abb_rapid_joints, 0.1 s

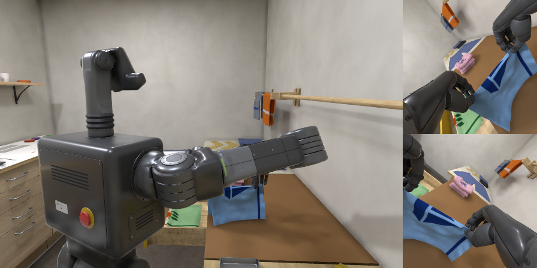R joints 104 44 -123 86 78 -20 28, 619 -209 965, 19 10 -98, 87 45 22, 0, tips 18 44 122, 22 58 125, 4 58 125, -13 53 122, -28 55 110. L joints 74 7 -82 93 23 -95 86, 533 -49 968, 22 3 -98, -97 -14 -22, 0, tips 17 -44 122, 21 -59 125, 4 -57 125, -12 -53 122, -27 -55 109. Torso joints 321. Base. Camera -384 -526 1390, 85 50 -18, 51 -86 -1
T_ROB_R: MoveAbsJ [104.4,44.1,-122.8,86.4,78.3,-20.0,28.5], vmax, fine, tool0;
T_ROB_R: g_MoveTo 0.0;
T_ROB_R: Set_thumb [17.5,44.4,121.5];
T_ROB_R: Set_index [21.5,58.3,125.5];
T_ROB_R: Set_middle [4.0,58.0,124.6];
T_ROB_R: Set_ring [-12.6,53.2,121.5];
T_ROB_R: Set_little [-27.7,55.2,109.6];
T_ROB_L: MoveAbsJ [74.1,7.2,-81.7,92.6,23.0,-95.2,86.0], vmax, fine, tool0;
T_ROB_L: g_MoveTo 0.0;
T_ROB_L: Set_thumb [16.7,-44.2,121.9];
T_ROB_L: Set_index [21.2,-58.7,125.3];
T_ROB_L: Set_middle [4.0,-57.4,124.7];
T_ROB_L: Set_ring [-12.1,-52.8,122.0];
T_ROB_L: Set_little [-27.1,-55.0,109.1];
Set_torso [320.7];
Set_base [0.0,0.0,0.0];

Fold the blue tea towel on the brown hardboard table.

T_ROB_R: MoveAbsJ [103.7,44.8,-117.8,92.8,60.0,-27.6,49.1], vmax, fine, tool0;
T_ROB_R: Set_thumb [17.2,54.7,117.2];
T_ROB_R: Set_index [20.7,48.0,122.0];
T_ROB_R: Set_middle [4.3,53.7,122.8];
T_ROB_R: Set_ring [-12.6,53.1,121.6];
T_ROB_R: Set_little [-27.6,56.0,109.6];
T_ROB_L: MoveAbsJ [75.0,13.7,-80.5,98.1,24.4,-91.4,81.7], vmax, fine, tool0;
T_ROB_L: Set_thumb [17.4,-56.1,116.8];
T_ROB_L: Set_index [20.4,-47.8,121.2];
T_ROB_L: Set_middle [4.2,-52.8,122.6];
T_ROB_L: Set_ring [-12.1,-52.7,122.0];
T_ROB_L: Set_little [-27.2,-54.9,109.1];
Set_torso [322.0];
Set_base [0.0,-0.1,0.0];
